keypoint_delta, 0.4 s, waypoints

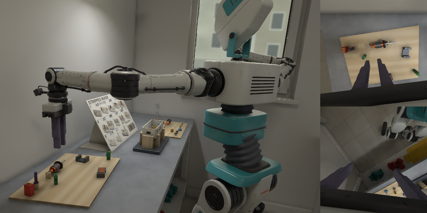R 457 178 1398, 0 100 0, -82 0 -58, 128. L -367 332 819, 1 100 0, 9 0 100, 24. Base. Camera 486, 1 20 98, 100 -6 0

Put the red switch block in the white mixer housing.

L445556378501500499495500500 B500500500
